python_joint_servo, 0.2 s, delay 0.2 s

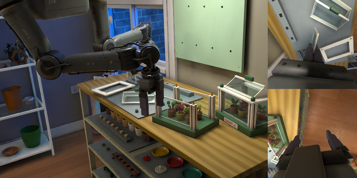R joints 16 -10 -30 79 -2 -98 34, 463 22 210, 0 0 -100, 0 -100 0, 94. L joints -5 0 82 102 23 -103 27, 31 632 208, -1 0 -100, -75 -67 0, 7. Torso joints 688. Base. Camera 1044 -840 643, -58 75 -32, 80 59 -7
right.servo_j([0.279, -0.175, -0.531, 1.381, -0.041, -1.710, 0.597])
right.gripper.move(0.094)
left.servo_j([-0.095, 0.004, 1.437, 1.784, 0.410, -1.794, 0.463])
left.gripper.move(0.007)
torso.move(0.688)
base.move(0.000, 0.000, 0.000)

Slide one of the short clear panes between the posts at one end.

right.servo_j([0.278, -0.175, -0.530, 1.382, -0.041, -1.710, 0.596])
left.servo_j([-0.136, -0.099, 1.185, 1.964, 0.337, -1.840, 0.624])
left.gripper.move(0.000)
